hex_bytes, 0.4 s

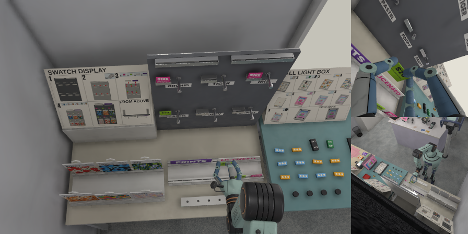R 219 1209 342, -5 19 98, 87 -48 14, 36, tips 0 -37 147, -6 -3 134, -29 18 147. Base. Camera 1425, 0 91 41, 100 0 0

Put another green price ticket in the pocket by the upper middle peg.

C869808748097FC82CDA8800800800800800800800800800800800800
